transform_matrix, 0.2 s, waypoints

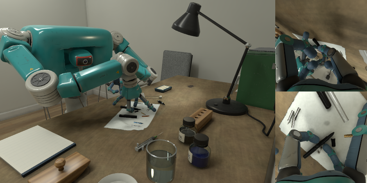R 447 28 5, -10 26 -96, 33 -90 -28, 15, tips 0 -14 111, 93 0 111, 0 14 111, -96 0 109. L 348 50 37, 54 -46 -70, -55 44 -71, 6, tips 0 0 123, 20 0 91, 0 -19 91, -19 0 91. Camera 930 -500 315, -63 72 -31, 75 66 -1
right matrix: 0.938 0.332 -0.098 0.447 0.346 -0.901 0.263 0.028 -0.001 -0.281 -0.960 0.005; gripper: 0.015; thumb: 0.000 -0.014 0.111; index: 0.093 0.000 0.111; middle: 0.000 0.014 0.111; ring: -0.096 0.000 0.109
left matrix: -0.636 -0.546 0.545 0.348 -0.771 0.445 -0.456 0.050 0.007 -0.710 -0.704 0.037; gripper: 0.006; thumb: 0.000 0.000 0.123; index: 0.020 0.000 0.091; middle: 0.000 -0.019 0.091; ring: -0.019 0.000 0.091

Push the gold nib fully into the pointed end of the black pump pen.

right matrix: 0.941 0.325 -0.093 0.447 0.337 -0.911 0.238 0.028 -0.007 -0.255 -0.967 0.009; gripper: 0.018; index: 0.096 0.000 0.108; middle: 0.000 0.017 0.113; ring: -0.096 0.000 0.108
left matrix: -0.636 -0.546 0.544 0.349 -0.771 0.444 -0.456 0.050 0.007 -0.710 -0.704 0.037; thumb: 0.000 0.001 0.124; middle: 0.000 -0.020 0.091; ring: -0.020 0.000 0.091
